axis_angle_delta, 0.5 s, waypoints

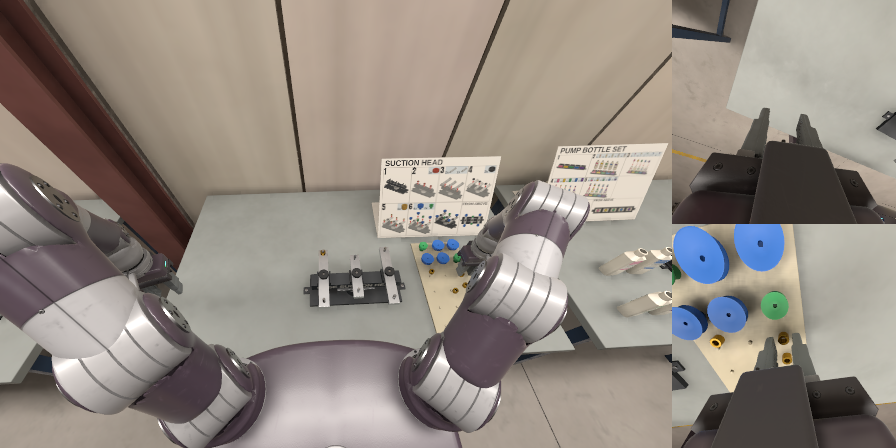R 391 -458 40, 0 0 -100, -1 -100 0, 24. L 297 413 189, -1 0 -100, 30 -96 0, 40. Base. Camera 18 -4 783, 63 -3 -78, -5 -100 0

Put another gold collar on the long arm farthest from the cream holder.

right position: 0.0 0.1 -1.8
left position: 0.0 0.0 0.0; rotation: -0.95 0.30 -0.01 0.1
base: 0.0 0.0 0.0
